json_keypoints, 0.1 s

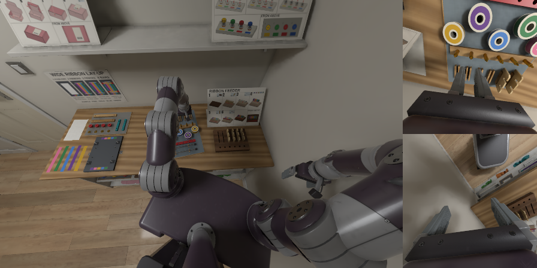R 276 -318 308, 0 0 -100, 0 100 0, 94. L 541 356 123, 15 8 -98, -51 86 -1, 24. Base. Head 21 59. Camera 6 25 917, 48 18 -86, 36 -93 0
{"right": {"points": [276.6, -318.6, 427.6, 276.4, -375.5, 307.6, 276.4, -261.5, 307.7]}, "left": {"points": [522.2, 345.7, 241.3, 529.6, 374.6, 123.0, 552.0, 336.9, 123.4]}, "base": [0.0, 0.0, 0.000], "head": [0.367, 1.031]}

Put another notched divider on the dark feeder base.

{"right": {"points": [276.6, -318.3, 427.7, 276.4, -375.4, 307.7, 276.4, -261.4, 307.6]}, "left": {"points": [517.9, 395.9, 241.2, 528.3, 428.5, 124.1, 551.4, 391.2, 124.0]}, "base": [0.0, 0.2, 0.000]}
